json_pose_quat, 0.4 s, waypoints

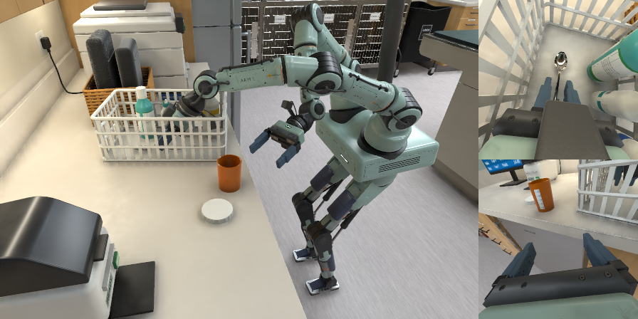R 372 214 1, 80 51 -33, 54 -84 1, 94. L 669 133 30, 63 -8 -77, -13 -99 0, 28. Camera 602 943 489, -17 -82 -55, -98 20 1
{"right": {"position": [0.372, 0.214, 0.001], "rotation": [0.158, -0.781, -0.235, -0.557], "gripper": 0.094}, "left": {"position": [0.669, 0.133, 0.030], "rotation": [0.023, 0.938, -0.061, 0.339], "gripper": 0.028}}

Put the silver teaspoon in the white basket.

{"left": {"position": [0.647, 0.153, 0.140], "rotation": [-0.004, 0.940, -0.071, 0.333]}}
